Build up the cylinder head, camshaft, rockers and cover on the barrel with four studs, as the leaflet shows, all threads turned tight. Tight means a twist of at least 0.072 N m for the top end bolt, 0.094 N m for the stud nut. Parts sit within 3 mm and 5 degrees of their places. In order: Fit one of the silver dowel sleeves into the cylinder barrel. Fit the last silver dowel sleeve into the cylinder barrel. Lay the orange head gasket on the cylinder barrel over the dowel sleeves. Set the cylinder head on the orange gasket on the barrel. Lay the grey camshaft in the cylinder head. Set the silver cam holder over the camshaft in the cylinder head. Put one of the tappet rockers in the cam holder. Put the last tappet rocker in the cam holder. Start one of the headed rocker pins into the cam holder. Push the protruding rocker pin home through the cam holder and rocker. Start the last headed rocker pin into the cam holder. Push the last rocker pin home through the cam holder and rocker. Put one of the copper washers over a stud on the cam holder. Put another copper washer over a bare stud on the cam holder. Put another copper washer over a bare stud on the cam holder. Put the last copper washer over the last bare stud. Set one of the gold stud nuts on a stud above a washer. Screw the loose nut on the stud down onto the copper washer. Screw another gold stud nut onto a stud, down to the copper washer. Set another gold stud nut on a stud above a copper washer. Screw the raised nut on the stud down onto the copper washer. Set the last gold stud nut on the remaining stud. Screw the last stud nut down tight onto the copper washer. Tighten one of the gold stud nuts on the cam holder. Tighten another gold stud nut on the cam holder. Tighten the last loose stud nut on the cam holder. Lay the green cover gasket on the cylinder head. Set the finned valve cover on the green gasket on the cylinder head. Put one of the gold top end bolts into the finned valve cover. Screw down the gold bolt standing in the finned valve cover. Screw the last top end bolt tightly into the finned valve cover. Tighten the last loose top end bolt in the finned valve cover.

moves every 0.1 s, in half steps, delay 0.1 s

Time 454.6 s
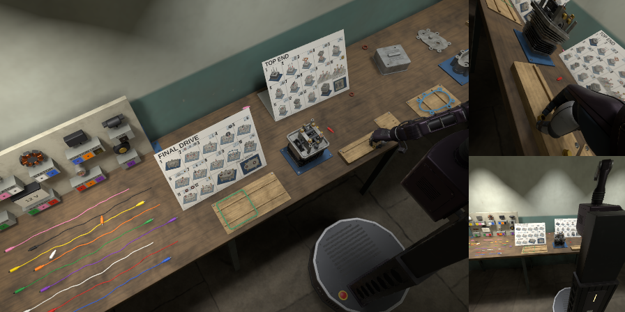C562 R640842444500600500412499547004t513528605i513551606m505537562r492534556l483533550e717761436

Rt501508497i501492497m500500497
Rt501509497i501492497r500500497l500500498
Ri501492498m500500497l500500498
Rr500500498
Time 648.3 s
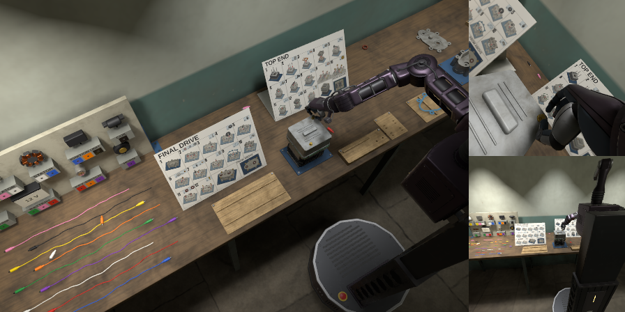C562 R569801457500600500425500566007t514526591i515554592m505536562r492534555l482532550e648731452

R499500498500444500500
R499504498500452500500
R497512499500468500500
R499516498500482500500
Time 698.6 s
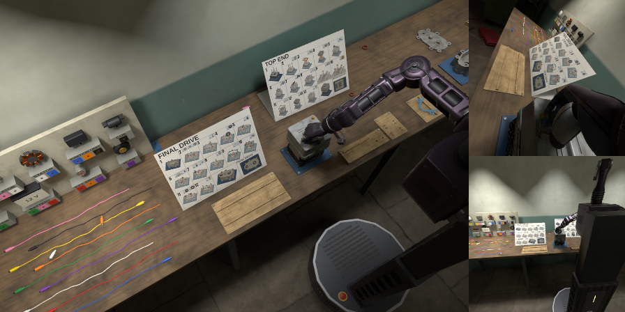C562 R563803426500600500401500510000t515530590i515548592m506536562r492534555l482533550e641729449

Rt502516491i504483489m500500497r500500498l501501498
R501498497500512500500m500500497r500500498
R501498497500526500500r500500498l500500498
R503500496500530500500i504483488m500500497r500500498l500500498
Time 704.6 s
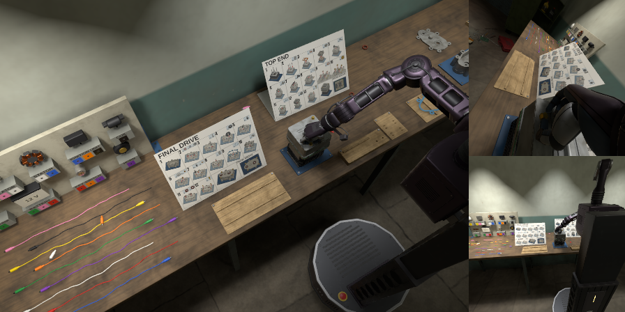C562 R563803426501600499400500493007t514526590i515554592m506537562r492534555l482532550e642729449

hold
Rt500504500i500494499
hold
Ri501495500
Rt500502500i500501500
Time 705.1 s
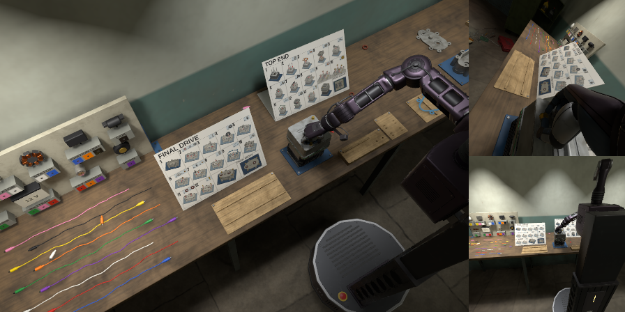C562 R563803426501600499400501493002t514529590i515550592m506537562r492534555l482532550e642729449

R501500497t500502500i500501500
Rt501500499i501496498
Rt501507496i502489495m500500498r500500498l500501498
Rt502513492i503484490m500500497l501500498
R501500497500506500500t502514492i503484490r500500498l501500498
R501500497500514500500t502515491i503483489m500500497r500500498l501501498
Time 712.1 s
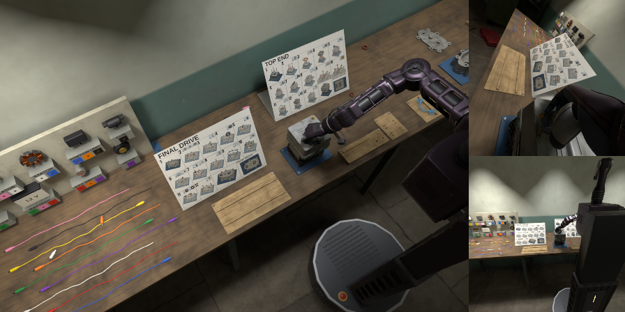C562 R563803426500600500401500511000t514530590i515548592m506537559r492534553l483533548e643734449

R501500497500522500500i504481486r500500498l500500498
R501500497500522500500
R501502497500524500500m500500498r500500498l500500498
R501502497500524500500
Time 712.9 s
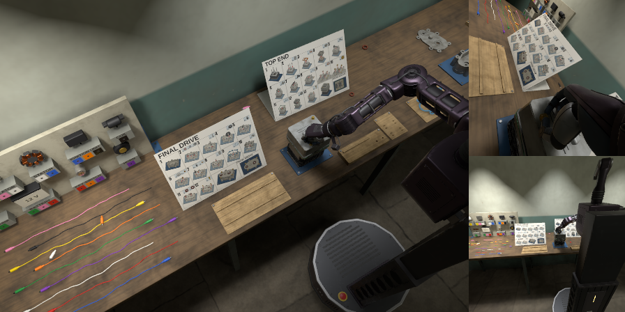C562 R563803426500600500408500539000t513530590i516548592m506537555r492534549l482533544e642739448

hold
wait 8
R502502499502508499500
R502502499502516499500
R501502497500520500500
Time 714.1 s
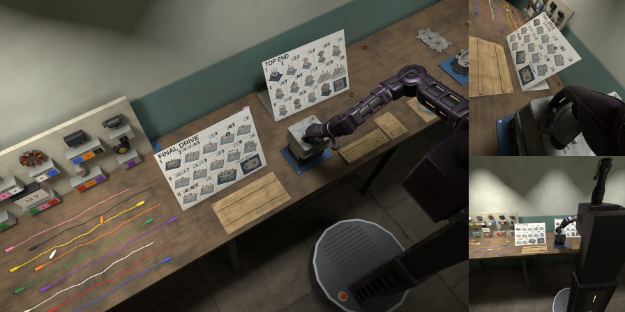C562 R563803426500600500409499541000t513530590i516548592m506537553r492535548l482534543e642739448

R502502499500518500500t506518488m500501499r500501499l500501499
R502502499500510500500
hold
hold
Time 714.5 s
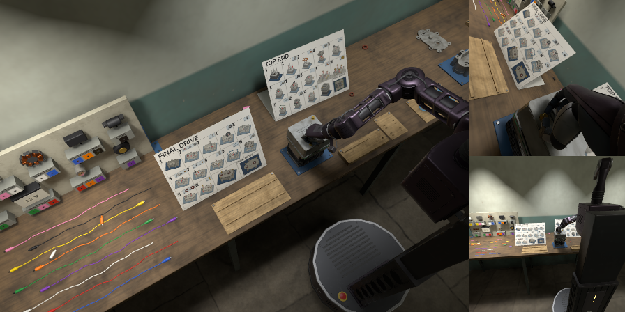C562 R563803426500600501414499551000t513530590i516548592m506538553r492535547l482535543e640741447

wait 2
Rt504510495i502489494
Rt499500500i500499500
Rt500498500i500502500
Rt500495500i499504500
Rt500489500i498511499m500499502r500500501l500500501
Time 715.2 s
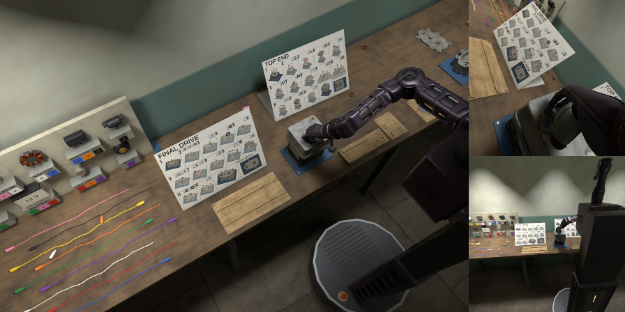C562 R563803426500600500414499552002t512530590i516549593m506538552r492535547l482535542e640741447

Rt500480502i497524499m500499505r500498503l500498504
Rt500483503i498519500m500500506r500499505l500499503
Rt500489501i499511500m500500505l501498505
Rm500500505r500500502
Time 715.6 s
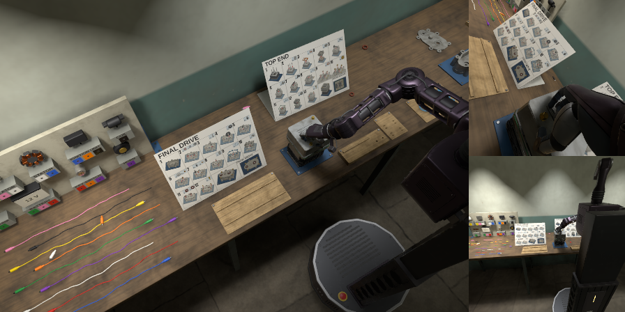C562 R563804426500600500414500552029t513512592i513569592m506537557r492534550l482534545e641741447

Rr500500502l501499503
Rm500500503
Rr500500502l500500501
R500488496l500500501e496486502
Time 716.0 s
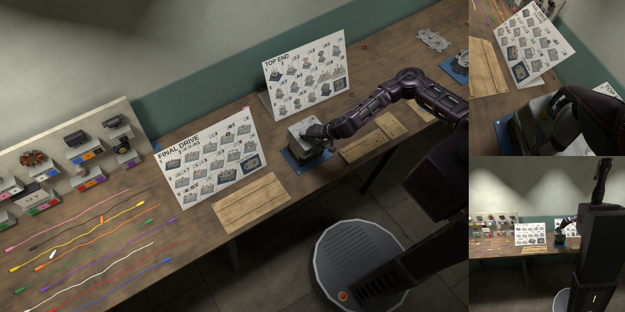C562 R563804426500600500414500552033t513508592i513571592m506537562r492534553l482532549e641741447

R500470496r500500502
R516456492500496500500
R542448481500488500500
R565444473500480500500
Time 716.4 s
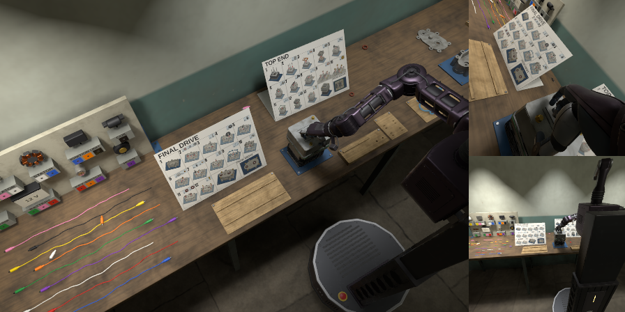C562 R565798425500600500414500551033t513508592i513571592m506537562r492534555l482532550e641737448

R580448468499474498500e558456526
R586450463499472498500e565452525
R588450462499472498500
R588450462499472498500
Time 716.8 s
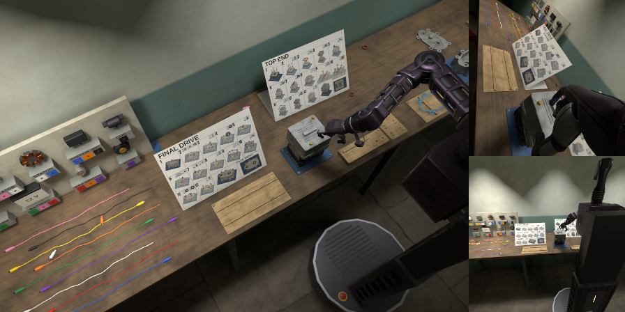C562 R581786419499600500406499535034t513508592i513571592m506537562r492534555l482532550e654727454

R588450462500472500500
R569462469499478498500
R534482483499488498500
hold
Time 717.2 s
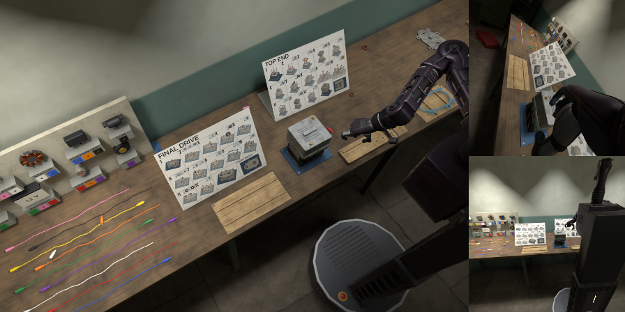C562 R599777412499600500401499517034t513508592i513571592m506537562r492534555l482532550e668720456

hold
hold
hold
hold
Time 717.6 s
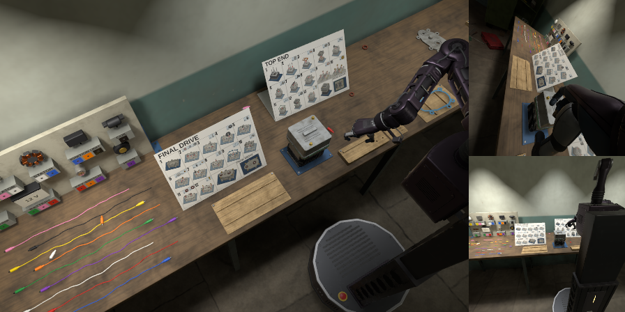C562 R599776412500600500401500515034t513508592i513571592m506537562r492534555l482532550e669720456

R499500498
hold
R499500498
hold
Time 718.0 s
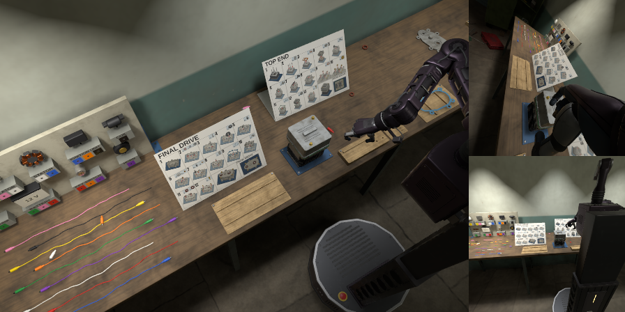C562 R600776412500600500401500515034t513508592i513571592m506537562r492534555l482532550e669720456

hold
hold
hold
hold
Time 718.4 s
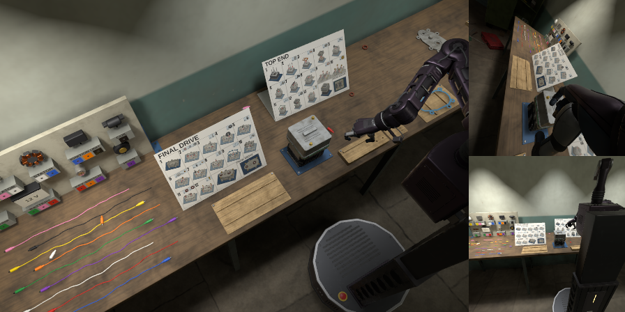C562 R600776412500600500401500515034t513508592i513571592m506537562r492534555l482532550e669720456

hold
hold
hold
hold
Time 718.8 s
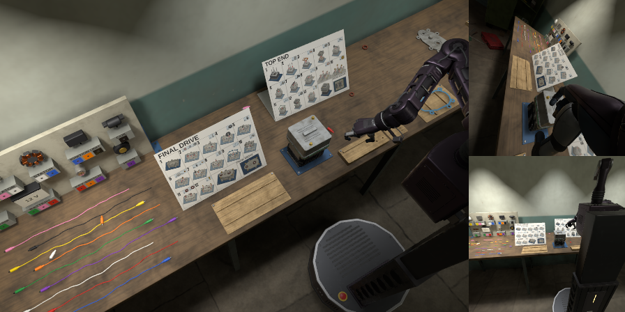C562 R600776412500600500401500515034t513508592i513571592m506537562r492534555l482532550e669720456

done
